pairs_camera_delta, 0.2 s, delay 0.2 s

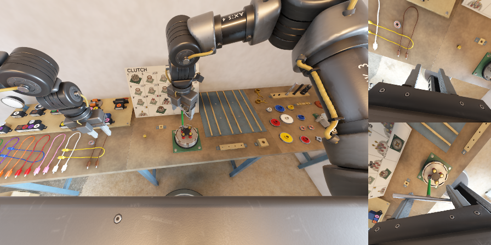R -8 -47 535, 0 58 81, 79 50 -36, 80. L -346 46 515, 0 58 81, 98 -18 13, 43. Base. Head 0 54. Camera 639, 0 -58 -81

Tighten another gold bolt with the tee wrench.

R: position x=+0 y=+0 z=+0 rotation rx=+0.0 ry=+10.8 rz=+15.0 | L: position x=+0 y=+0 z=+0 | base forward=+0 left=+0 turn_left=+0.0
